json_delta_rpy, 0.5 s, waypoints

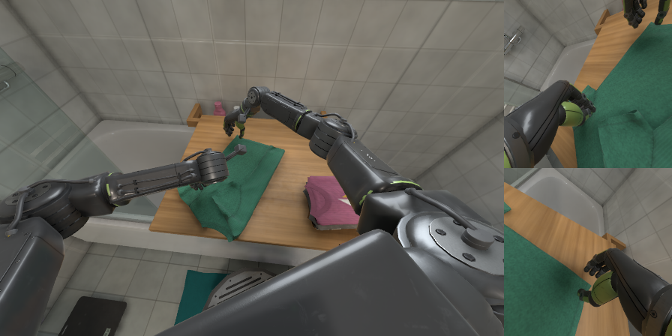R 670 -181 807, 1 -2 -100, 72 70 -1, 37, tips 14 21 124, 21 73 126, 4 73 126, -12 73 122, -28 75 110. L 457 -12 817, 0 0 -100, -93 -37 0, 0, tips 14 -49 122, 22 -51 125, 4 -51 125, -13 -47 122, -28 -49 109. Base. Head -22 52. Camera 94 -29 1328, 57 -23 -79, -37 -93 0

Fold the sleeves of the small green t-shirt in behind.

{"right": {"position": {"x": -0.1, "y": 0.1, "z": -0.3}, "thumb": {"thumb_x": 0.2, "thumb_y": 0.5, "thumb_z": 0.0}, "index": {"index_x": 0.0, "index_y": 0.1, "index_z": 0.0}, "middle": {"middle_x": 0.0, "middle_y": 0.1, "middle_z": 0.0}, "ring": {"ring_x": 0.0, "ring_y": 0.1, "ring_z": 0.0}, "little": {"little_x": 0.1, "little_y": -0.6, "little_z": 0.0}}, "left": {"position": {"x": 3.4, "y": 5.4, "z": 12.7}, "rotation": {"roll": 0.1, "pitch": 0.2, "yaw": 0.8}, "thumb": {"thumb_x": 2.9, "thumb_y": -9.6, "thumb_z": -4.8}, "index": {"index_x": -1.4, "index_y": 8.2, "index_z": -3.2}, "middle": {"middle_x": -0.2, "middle_y": 3.5, "middle_z": -1.7}, "ring": {"ring_x": 0.0, "ring_y": -4.0, "ring_z": 0.0}, "little": {"little_x": 0.0, "little_y": -4.0, "little_z": 0.0}}, "base": {"forward": 0.1, "left": 0.0, "turn_left": 0.0}}
